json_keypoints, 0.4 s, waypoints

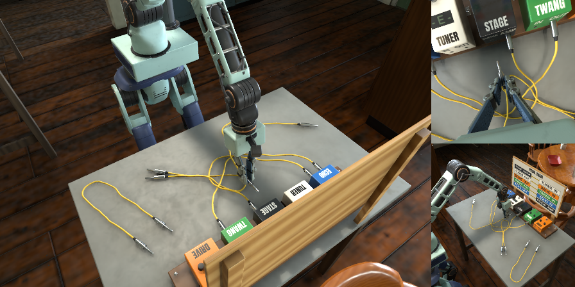R 629 2 59, 16 -1 -99, -2 -100 0, 12. Base. Camera 1004 -338 769, -56 35 -75, 55 83 -2
{"arm": {"points": [609.6, 2.8, 177.4, 629.6, 18.2, 58.9, 628.8, -13.8, 59.0]}, "base": [0.0, 0.0, 0.000]}

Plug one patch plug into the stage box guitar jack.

{"arm": {"points": [641.7, 2.0, 177.5, 661.6, 11.4, 59.1, 661.1, -8.6, 59.1]}}
